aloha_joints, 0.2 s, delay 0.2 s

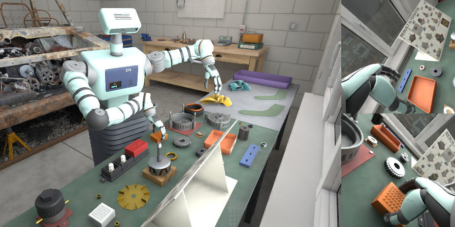R joints 78 18 -83 116 71 -126 148, 380 69 22, 0 0 -100, 99 12 0, 52, tips 13 8 104, 17 73 105, 3 74 105. L joints 85 93 -51 120 106 -86 74, 517 283 278, 0 0 -100, -100 9 0, 63, tips 13 -1 105, 20 -77 106, 6 -77 106. Torso joints 163. Base. Camera 1171 -447 606, -72 54 -43, 59 80 1
[1.482, 1.616, -0.895, 2.095, 1.851, -1.497, 1.284, 0.78, 0.013, -0.001, 0.105, 0.020, -0.077, 0.106, 0.006, -0.077, 0.106, 1.361, 0.311, -1.446, 2.026, 1.244, -2.197, 2.575, 0.65, 0.013, 0.008, 0.104, 0.017, 0.073, 0.105, 0.003, 0.074, 0.105, 0.163, 0.000, 0.000, 0.000]

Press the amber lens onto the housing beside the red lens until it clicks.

[1.482, 1.616, -0.895, 2.095, 1.851, -1.496, 1.284, 0.78, 0.013, -0.001, 0.105, 0.020, -0.077, 0.106, 0.006, -0.077, 0.106, 1.370, 0.312, -1.436, 2.034, 1.267, -2.213, 2.584, 0.46, 0.015, 0.037, 0.098, 0.017, 0.053, 0.103, 0.003, 0.061, 0.103, 0.163, 0.000, 0.000, 0.000]
